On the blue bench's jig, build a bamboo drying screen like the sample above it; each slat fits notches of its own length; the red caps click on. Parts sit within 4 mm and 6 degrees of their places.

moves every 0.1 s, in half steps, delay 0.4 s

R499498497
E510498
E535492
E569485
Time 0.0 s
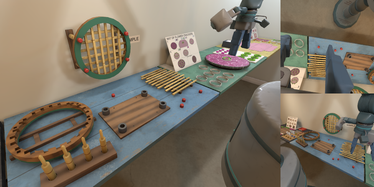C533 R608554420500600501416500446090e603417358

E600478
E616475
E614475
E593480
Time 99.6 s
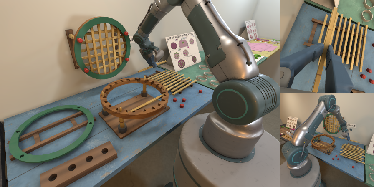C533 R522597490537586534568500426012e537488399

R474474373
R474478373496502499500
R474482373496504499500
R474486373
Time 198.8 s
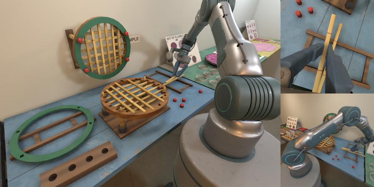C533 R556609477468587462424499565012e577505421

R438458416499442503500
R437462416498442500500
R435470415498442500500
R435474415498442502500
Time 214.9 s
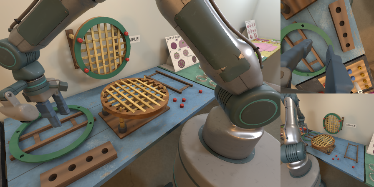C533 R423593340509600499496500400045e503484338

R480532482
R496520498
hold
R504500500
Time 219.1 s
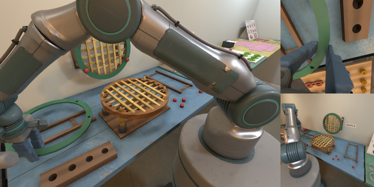C533 R405616325500600502511502401028e487503329

R581412498
R593426499
R604440505
R610450509
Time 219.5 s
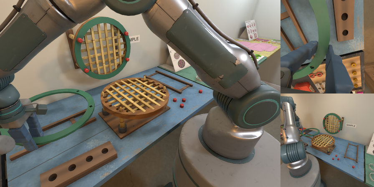C533 R412599325499600502511502401028e495492329

R613462518
R614470524500500496500
R615480530
R615486536
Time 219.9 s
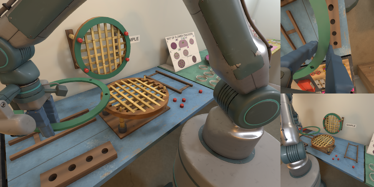C533 R432584326498600502511502401028e513475330

R612494544
R607500551
R602508559
R600514567
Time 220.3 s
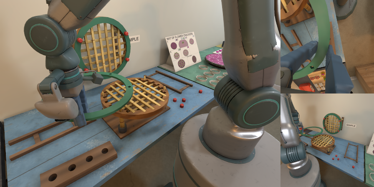C533 R456579331499600501511501401028e533463332

R591520574
R582524579
R566528575502500498500
R550530564
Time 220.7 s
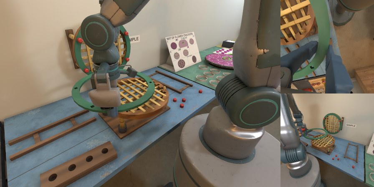C533 R478580343499600501511501401028e551458335

R528528541
R512522517
R504512504
hold
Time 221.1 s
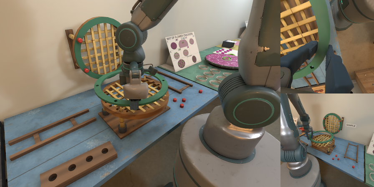C533 R493586359500600500511500401028e560457337

hold
hold
R502502498
R502508496
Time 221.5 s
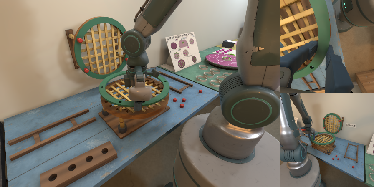C533 R496590363500600501511501401028e557457339

R503510494
R503510494
R502510496
R502512498
R502512498
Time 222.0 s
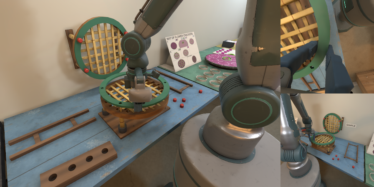C533 R496591363500600501511501401028e556457340

R502512496
R502510496
R502510498
R502508498
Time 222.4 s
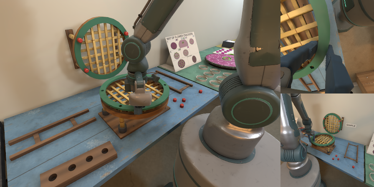C533 R496595362500600501511501401028e553458340

R504506498
R504504500
R502502502
hold
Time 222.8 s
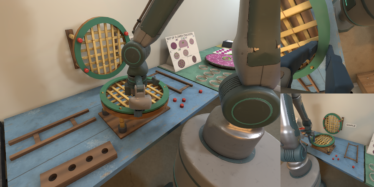C533 R496598361500600502511502401028e551458341

hold
hold
R502500498500500500510
hold
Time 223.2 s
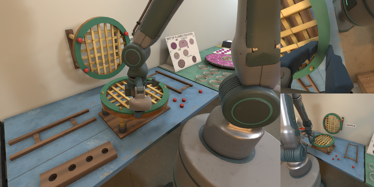C533 R496599362500600502511502401028e550459342

hold
R504500500500500502500
R504500500
R504496498
R504486496
R504472498
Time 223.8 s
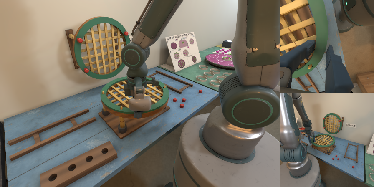C533 R495599361501600502511502401037e549459342

R511460509
R524452525
R541452547
R559456570500498500500
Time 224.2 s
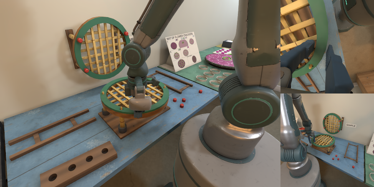C533 R496598361500600501511501401038e551458341

R572466584
R577474589500498498500
R576482591500496498494
R576490591
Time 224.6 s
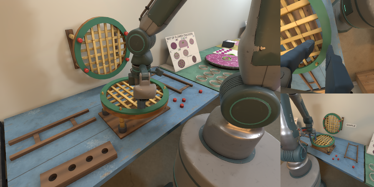C533 R500589367499600501511501401038e561456339

R577498592502498498500
R579504593502498498500
R579512591502496498500
R576522591
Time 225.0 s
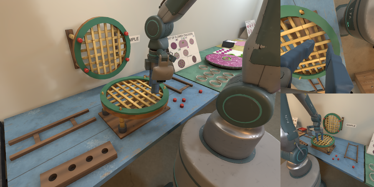C533 R514583383499600500513500401038e568456337

R574536588501498496500
R570550583501498496500
R562566572502496498500
R549582558
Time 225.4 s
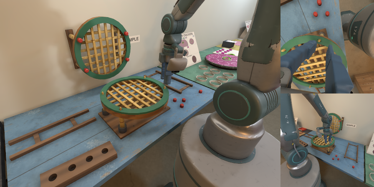C533 R530583403498600500515500401032e567456344

R534586540502498498500
R519576521
R507558507
R502538498
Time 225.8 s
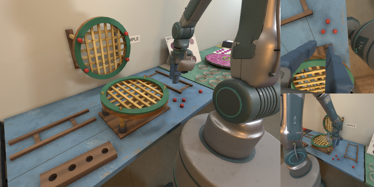C533 R546594424499600499517499401032e565460362

R500520498
R500508498
hold
hold
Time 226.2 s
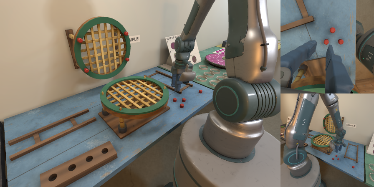C533 R551609430499600499518499402032e563467379

hold
hold
hold
R496498497
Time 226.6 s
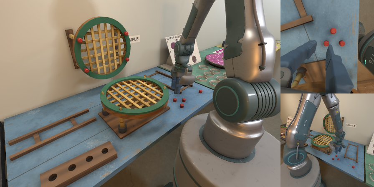C533 R551614430500600500518500402032e563468382

hold
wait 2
R502508490
R503524484
R505542483
